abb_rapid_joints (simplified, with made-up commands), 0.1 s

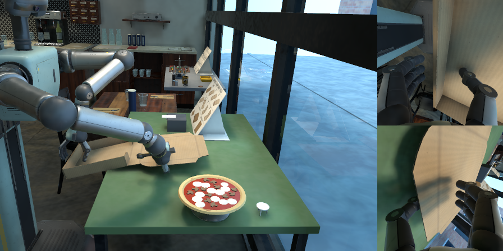R joints 88 45 -112 83 -25 30 43, 640 -125 849, 15 74 -66, -20 68 71, 64, tips 0 -42 145, 23 40 147, 0 40 147, -23 40 146. L joints 96 4 -116 133 -56 -7 34, 212 -8 798, -19 -9 -98, 98 0 -19, 71, tips 0 49 145, 23 -40 147, 0 -40 147, -23 -40 147. Torso joints 676. Base. Camera 656 -1282 1459, 6 93 -36, 100 -5 4
T_ROB_R: MoveAbsJ [88.1,45.1,-111.6,83.1,-25.1,29.6,42.8], v10, fine, tool0;
T_ROB_R: g_MoveTo 64.2;
T_ROB_R: Set_thumb [0.0,-41.7,144.9];
T_ROB_R: Set_index [23.0,40.1,146.8];
T_ROB_R: Set_middle [0.0,40.3,146.8];
T_ROB_R: Set_ring [-23.0,40.2,146.3];
T_ROB_L: MoveAbsJ [96.3,3.7,-115.7,133.4,-56.3,-6.6,34.4], v10, fine, tool0;
T_ROB_L: g_MoveTo 71.1;
T_ROB_L: Set_thumb [0.0,49.0,144.7];
T_ROB_L: Set_index [23.0,-39.5,146.7];
T_ROB_L: Set_middle [0.0,-39.8,146.7];
T_ROB_L: Set_ring [-23.0,-39.7,146.9];
Set_torso [676.5];
Set_base [0.0,0.0,0.0];

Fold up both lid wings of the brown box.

T_ROB_R: g_MoveTo 64.5;
T_ROB_R: Set_thumb [0.0,-41.8,145.0];
T_ROB_R: Set_index [23.0,39.7,146.8];
T_ROB_R: Set_middle [0.0,40.7,146.8];
T_ROB_R: Set_ring [-23.0,40.3,146.2];
T_ROB_L: MoveAbsJ [97.0,5.5,-114.3,133.3,-56.0,-2.6,33.4], v80, fine, tool0;
T_ROB_L: g_MoveTo 68.3;
T_ROB_L: Set_thumb [0.0,45.4,144.7];
T_ROB_L: Set_index [23.0,-39.9,146.7];
T_ROB_L: Set_middle [0.0,-40.2,146.7];
T_ROB_L: Set_ring [-23.0,-40.1,146.9];
Set_base [0.1,0.0,0.0];
